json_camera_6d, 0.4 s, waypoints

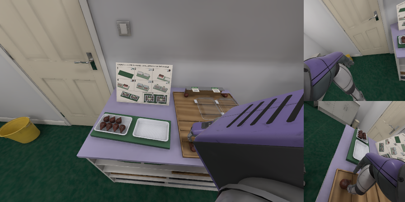R 215 195 501, 7 75 65, -92 -21 34, 24, tips 15 20 124, 15 74 126, 6 43 74, -10 40 66. L -546 212 32, 0 73 68, 57 56 -61, 96, tips 15 12 123, 21 -106 124, 4 -106 125, -13 -107 122. Base. Head -34 42. Camera 1359, 0 -74 -68
{"right": {"position": [0.215, 0.195, 0.501], "rotation": [-0.388, 0.623, -0.679, -0.919, -0.207, 0.336], "gripper": 0.024, "thumb": [0.015, 0.020, 0.124], "index": [0.015, 0.074, 0.126], "middle": [0.006, 0.043, 0.074], "ring": [-0.010, 0.040, 0.066]}, "left": {"position": [-0.546, 0.212, 0.032], "rotation": [0.825, -0.383, 0.416, 0.565, 0.559, -0.606], "gripper": 0.096, "thumb": [0.015, 0.012, 0.123], "index": [0.021, -0.106, 0.124], "middle": [0.004, -0.106, 0.125], "ring": [-0.013, -0.107, 0.122]}, "base": [0.000, 0.000, 0.000], "head": [-0.600, 0.741]}

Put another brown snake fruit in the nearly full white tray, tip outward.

{"right": {"position": [0.215, 0.217, 0.523], "rotation": [-0.390, 0.622, -0.679, -0.918, -0.206, 0.338], "gripper": 0.030, "thumb": [0.015, 0.016, 0.124], "index": [0.015, 0.078, 0.126], "middle": [0.006, 0.044, 0.074], "ring": [-0.010, 0.040, 0.066]}, "left": {"position": [-0.546, 0.212, 0.032], "rotation": [0.825, -0.383, 0.416, 0.565, 0.559, -0.606], "gripper": 0.096, "thumb": [0.015, 0.012, 0.123], "index": [0.021, -0.106, 0.124], "middle": [0.004, -0.106, 0.125], "ring": [-0.013, -0.107, 0.122]}, "base": [0.000, 0.000, 0.000], "head": [-0.598, 0.741]}
